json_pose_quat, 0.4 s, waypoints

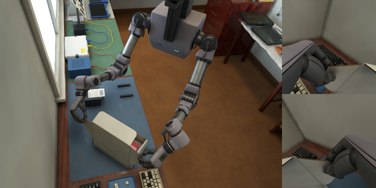R 684 -217 976, 28 74 -62, 93 -36 -1, 1, tips 14 36 125, 21 52 125, 5 53 126, -11 51 121, -29 53 110. L 718 165 975, 15 -77 -62, -98 -20 0, 4, tips 16 -34 124, 21 -52 125, 5 -55 125, -11 -55 122, -29 -53 109. Base. Camera 1162 326 1989, -61 -27 -75, -48 88 7
{"right": {"position": [0.684, -0.217, 0.976], "rotation": [0.250, -0.743, -0.506, -0.359], "gripper": 0.001, "thumb": [0.014, 0.036, 0.125], "index": [0.021, 0.052, 0.125], "middle": [0.005, 0.053, 0.126], "ring": [-0.011, 0.051, 0.121], "little": [-0.029, 0.053, 0.110]}, "left": {"position": [0.718, 0.165, 0.975], "rotation": [0.279, 0.697, -0.568, 0.338], "gripper": 0.004, "thumb": [0.016, -0.034, 0.124], "index": [0.021, -0.052, 0.125], "middle": [0.005, -0.055, 0.125], "ring": [-0.011, -0.055, 0.122], "little": [-0.029, -0.053, 0.109]}, "base": [0.000, 0.000, 0.000]}

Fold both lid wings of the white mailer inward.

{"right": {"position": [0.659, -0.199, 0.976], "rotation": [0.230, -0.806, -0.399, -0.372], "gripper": 0.000, "thumb": [0.017, 0.053, 0.118], "index": [0.020, 0.044, 0.121], "middle": [0.005, 0.046, 0.123], "ring": [-0.011, 0.046, 0.120], "little": [-0.029, 0.049, 0.110]}, "left": {"position": [0.689, 0.153, 0.977], "rotation": [0.259, 0.768, -0.467, 0.353], "gripper": 0.000, "thumb": [0.016, -0.043, 0.121], "index": [0.021, -0.047, 0.123], "middle": [0.005, -0.051, 0.125], "ring": [-0.011, -0.052, 0.121], "little": [-0.028, -0.049, 0.109]}}
